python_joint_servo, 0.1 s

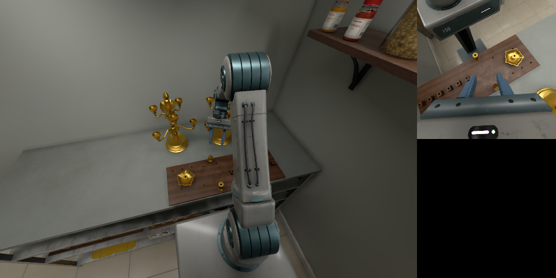R joints 6 34 -4 101 11 79 11, 459 -22 216, -51 24 -82, 43 90 0, 46. Torso joints 604. Base. Camera 0 131 784, 65 -16 -75, -24 -97 0
arm.servo_j([0.101, 0.593, -0.062, 1.759, 0.196, 1.384, 0.187])
arm.gripper.move(0.046)
torso.move(0.604)
base.move(0.000, 0.000, 0.000)

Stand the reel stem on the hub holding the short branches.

arm.servo_j([0.154, 0.556, -0.089, 1.926, 0.338, 1.272, 0.267])
